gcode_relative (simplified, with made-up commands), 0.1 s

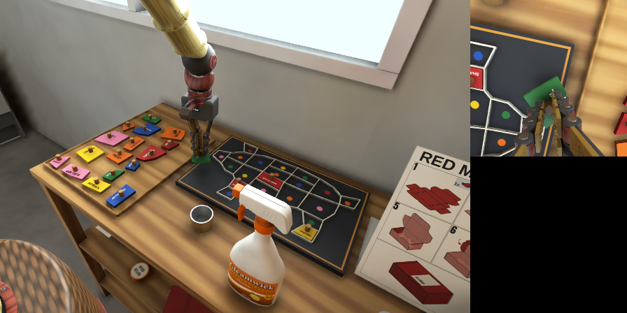R 614 212 950, 0 1 -100, -46 89 0, 10. Base. Camera 216 -310 1450, 57 54 -63, 72 -69 6

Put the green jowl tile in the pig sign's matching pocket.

G91 G1 X12.8 Y-8.5 Z-0.1 A-0.1 B-0.1 C7.2 S0.1
